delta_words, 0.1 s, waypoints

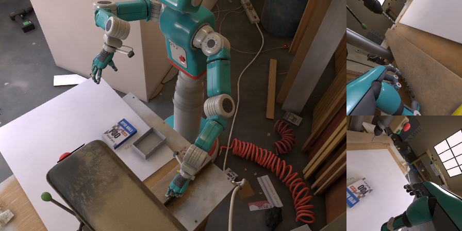R -213 780 723, 0 100 0, -71 0 -71, 63, tips 10 -8 81, 14 69 82, 3 70 83, -8 70 80, -19 69 68. L 17 1020 423, 0 100 0, 66 0 75, 34, tips 10 -1 72, 10 -61 73, 4 -29 49, -6 -26 43, -14 -25 39. Camera 1038, 1 81 58, 100 -1 0

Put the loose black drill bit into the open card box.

R right 0 L right 1 down 3 away 1 tipaway 0 close 1t500500501i500501501m501500500r500500500l500500500
